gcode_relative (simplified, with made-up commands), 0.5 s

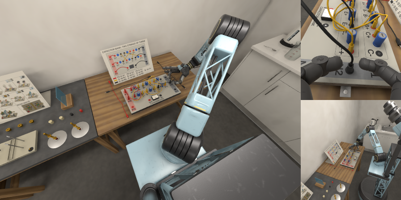R 562 -290 66, 1 87 -49, 100 3 7, 29, tips 0 -27 158, 30 125 157, 0 25 161, -30 125 157. Base. Camera 4 173 789, 51 -24 -83, -43 -90 0

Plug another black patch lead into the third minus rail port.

G91 G1 X-0.1 Y-34.4 Z32.4 A-1.9 B-0.4 C-1.0 S32.4
M100 (thumb) 0.0 1.1 0.2
M100 (middle) 0.0 -1.2 -0.6
